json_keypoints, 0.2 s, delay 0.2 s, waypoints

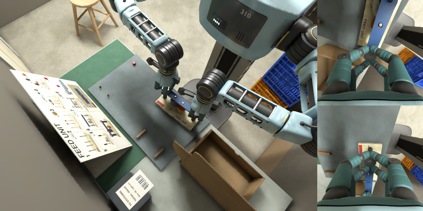R 376 -44 122, 0 0 -100, -99 -16 0, 0, tips 19 -7 130, 19 6 131, -19 8 130, -19 -8 130. L 360 116 122, 0 0 -100, -92 -39 0, 0, tips 19 5 129, 19 -9 130, -19 -6 130, -19 7 131. Base. Camera 673 217 847, -28 -28 -92, -73 69 1
{"right": {"points": [376.3, -43.6, 242.2, 386.2, -42.4, 122.2, 366.4, -45.5, 122.2], "thumb": [19.1, -6.7, 130.2], "index": [18.6, 5.7, 130.5], "middle": [-18.6, 7.8, 129.7], "ring": [-18.6, -7.7, 130.0]}, "left": {"points": [360.6, 115.8, 241.9, 350.9, 111.9, 121.9, 369.3, 119.7, 121.8], "thumb": [19.3, 5.4, 129.4], "index": [18.6, -8.8, 130.3], "middle": [-18.6, -5.6, 130.3], "ring": [-18.6, 6.7, 130.7]}, "base": [0.0, 0.0, 0.000]}

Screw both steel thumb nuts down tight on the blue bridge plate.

{"right": {"points": [376.4, -43.3, 243.0, 381.7, -51.7, 123.0, 370.0, -35.5, 123.1], "thumb": [18.8, 0.1, 127.3], "index": [18.6, -6.0, 124.5], "middle": [-18.6, -2.3, 124.9], "ring": [-18.6, 2.5, 125.1]}, "left": {"points": [360.6, 115.0, 243.5, 353.3, 121.5, 123.4, 368.4, 108.4, 123.5], "thumb": [18.5, 0.8, 127.3], "index": [18.6, 2.1, 125.5], "middle": [-18.6, 5.2, 125.2], "ring": [-18.6, -4.6, 125.5]}, "base": [-0.1, -0.3, 0.000]}
